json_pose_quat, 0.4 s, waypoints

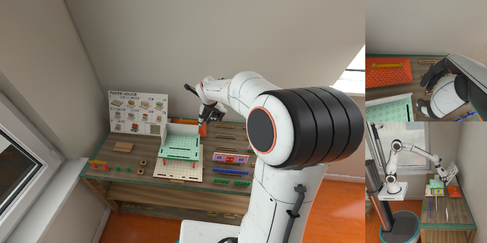R 647 114 1013, -7 21 -97, 79 -59 -18, 32, tips 21 40 176, 34 93 178, 9 93 177, -14 57 94, -31 55 85. Base. Camera 23 166 1615, 71 8 -70, 11 -99 0
{"arm": {"position": [0.647, 0.114, 1.013], "rotation": [0.111, -0.891, -0.441, -0.017], "gripper": 0.032, "thumb": [0.021, 0.040, 0.176], "index": [0.034, 0.093, 0.178], "middle": [0.009, 0.093, 0.177], "ring": [-0.014, 0.057, 0.094], "little": [-0.031, 0.055, 0.085]}, "base": [0.000, 0.000, 0.000]}

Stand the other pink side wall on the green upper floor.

{"arm": {"position": [0.661, -0.041, 0.967], "rotation": [0.123, -0.810, -0.571, -0.050], "gripper": 0.031, "thumb": [0.022, 0.040, 0.176], "ring": [-0.014, 0.057, 0.093], "little": [-0.030, 0.056, 0.084]}}
